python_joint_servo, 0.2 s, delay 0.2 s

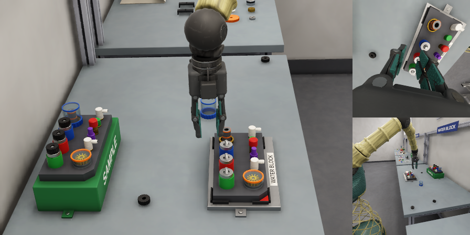R joints 129 12 32 89 -40 -54 -28, 818 -68 999, 0 0 -100, -92 38 0, 35. Torso joints 640. Camera 1275 918 1684, -31 -80 -52, -92 39 -5
arm.servo_j([2.248, 0.203, 0.559, 1.550, -0.689, -0.950, -0.495])
arm.gripper.move(0.035)
torso.move(0.640)

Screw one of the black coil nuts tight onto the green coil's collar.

arm.servo_j([2.029, 0.131, 0.633, 1.151, -0.702, -1.104, -0.785])
arm.gripper.move(0.045)
torso.move(0.641)
